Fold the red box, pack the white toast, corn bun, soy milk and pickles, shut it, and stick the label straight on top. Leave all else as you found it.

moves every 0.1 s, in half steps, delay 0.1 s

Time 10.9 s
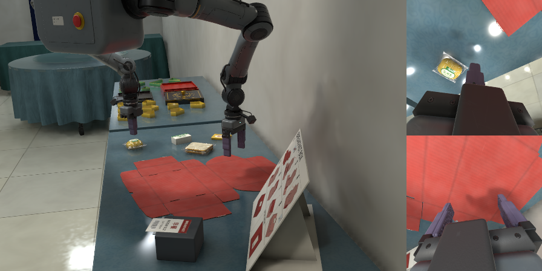C518 R524651668500600500561500579094e537528618 L422652746500600500439500421000e363538736

B489515423
B489515426
B490514429
B490513433
B491512437
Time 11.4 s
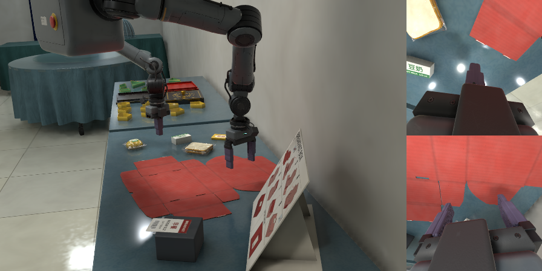C518 R526651636500600500581500559094e524528584 L450652740500600500419500441000e391538747

B492511442
B492510448
B493509454
B494508460
B495506466
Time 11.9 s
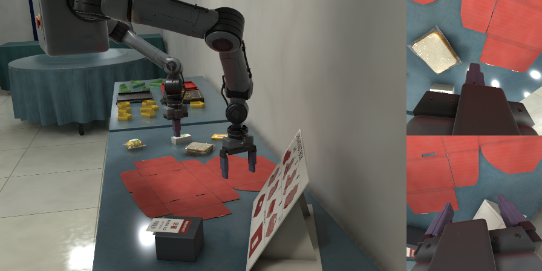C518 R522652614500600500591500542094e510528564 L467652731500600500409500458000e411538749

B496505473
B497503481
B498501488
B499500495
hold
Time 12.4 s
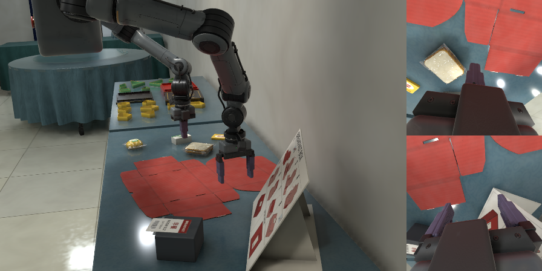C518 R519652607500600500593500536094e505528558 L473652727500600500407500464000e417538749

hold
hold
hold
R499518504500500500460e493520503 L499518497
R496534509500498500460e487538508 L498536496
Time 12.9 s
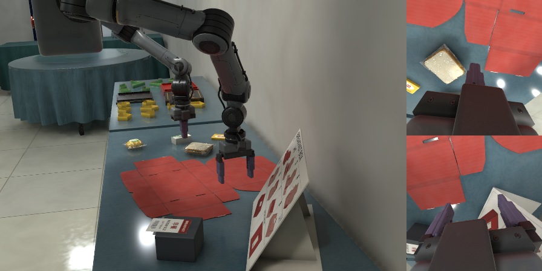C518 R520653607500600500593500536094e504530558 L473653727501600500407501464000e418538748

R493542510500498500460 L495542494
R496540509 L496540495500498500500
R498540511500500500460 L498540496
R496540509500498500460 L496540495
R494540508500498500460 L496540495500498500500
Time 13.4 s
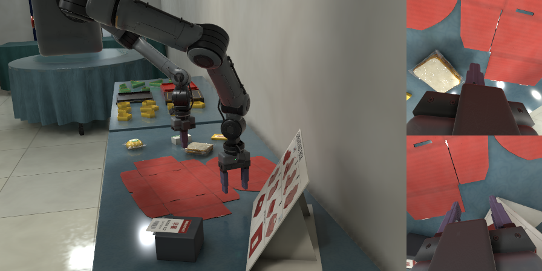C518 R518664610499600500593501537047e500539564 L472664726500600500407500463000e420545744

R498540511501500498460 L496540495
R498542506501500498467 L498542496
R499542502e478538514 L498542499
R500532500e480532511 L500532500
R500520500e487518508 L502518501
